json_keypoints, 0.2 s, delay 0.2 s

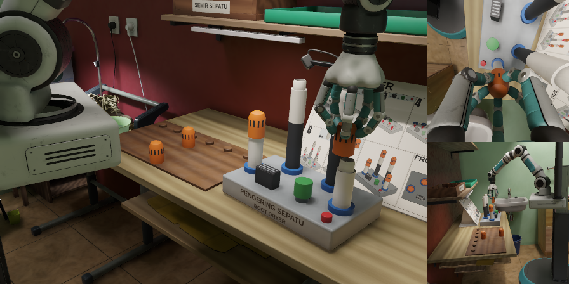R 588 -194 995, 1 2 -100, 84 -54 -1, 35, tips 0 -25 146, 25 -8 146, 16 21 145, -14 20 145, -23 -7 145. Base. Camera -1 -692 1254, 47 80 -37, 87 -50 1
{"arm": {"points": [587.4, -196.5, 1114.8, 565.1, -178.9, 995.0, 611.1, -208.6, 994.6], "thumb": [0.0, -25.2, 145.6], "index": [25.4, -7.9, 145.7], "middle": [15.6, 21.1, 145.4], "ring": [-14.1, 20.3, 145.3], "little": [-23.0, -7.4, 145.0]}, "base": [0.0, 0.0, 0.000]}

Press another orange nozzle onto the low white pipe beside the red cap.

{"arm": {"points": [594.5, -206.5, 1109.0, 577.8, -193.2, 989.2, 611.2, -214.8, 988.8], "thumb": [0.0, 4.2, 126.8], "index": [-14.6, 4.8, 114.8], "middle": [-9.2, -11.8, 115.5], "ring": [9.9, -13.5, 115.3], "little": [13.0, 4.6, 118.0]}}
